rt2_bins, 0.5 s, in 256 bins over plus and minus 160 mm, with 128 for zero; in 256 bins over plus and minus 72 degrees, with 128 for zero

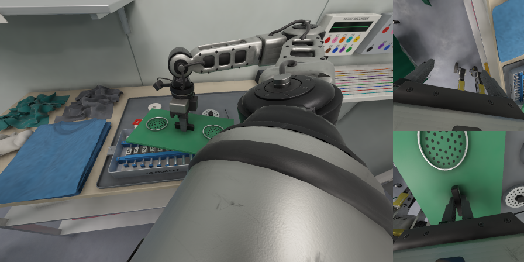R 288 -344 114, -4 9 -100, 31 -95 -10, 14. L 492 254 256, 0 0 -100, 0 -100 0, 110. Base. Head -60 48. Camera 80 -69 466, 33 -58 -74, -87 -50 0

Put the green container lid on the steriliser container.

0 168 174 123 130 129 158 255 128 128 128 128 128 128 0 128 128 128 128 128
